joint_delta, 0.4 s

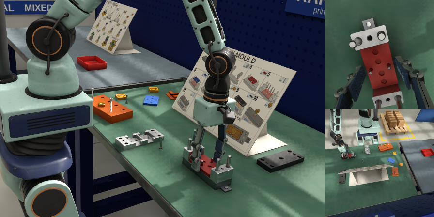R joints 29 36 -13 116 15 28 37, 364 -277 43, 0 -1 -100, -100 0 0, 66. Torso joints 431. Base. Camera -236 -913 548, 52 76 -39, 84 -54 8

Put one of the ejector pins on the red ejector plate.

R476437475505478558516500 B500500500
